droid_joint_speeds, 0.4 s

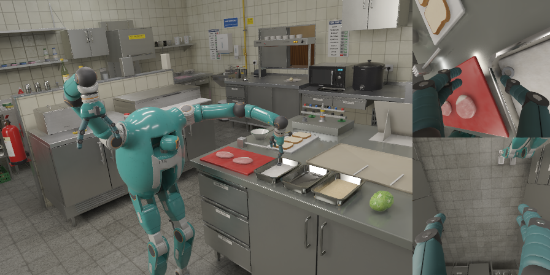R joints -3 147 14 63 -37 105 85, 386 -456 442, 0 0 -100, 0 100 0, 126, tips 0 -75 146, 12 74 147, -12 74 147. L joints 81 71 -72 61 -101 108 -23, 465 541 97, -38 32 -87, 77 -41 -49, 69, tips 0 44 146, 12 -43 146, -12 -43 147. Torso joints 470. Base. Camera 1518 -891 792, -72 62 -32, 67 74 -9

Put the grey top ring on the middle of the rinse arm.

[0.00, 0.00, 0.00, 0.00, 0.00, 0.00, 0.00, 0.00, 0.000, 0.000, 0.000, 0.000, 0.000, 0.000, 0.000, 0.000, 0.000, -0.06, -0.07, -0.02, -0.08, -0.02, -0.08, -0.01, 0.45, 0.000, 0.000, 0.000, 0.000, 0.000, 0.000, 0.000, 0.000, 0.000, 0.000, 0.000, 0.000, 0.000]
